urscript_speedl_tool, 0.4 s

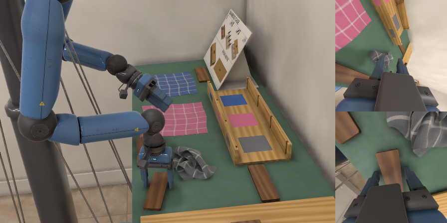R -85 810 1031, 0 100 -1, 98 0 -17, 72. L -50 657 1267, 74 58 -34, 36 -77 -53, 36. Base. Camera 825, -3 47 88, 100 7 0

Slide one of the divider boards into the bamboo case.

speedl(in_tool([0.000, 0.000, 0.001, 0.00, 0.00, 0.00]), a=5) # right
rq_move(168) # right
speedl(in_tool([0.000, 0.000, 0.000, 0.00, 0.00, 0.00]), a=5) # left
rq_move(158) # left
set_base([0.000, 0.000, 0.000])
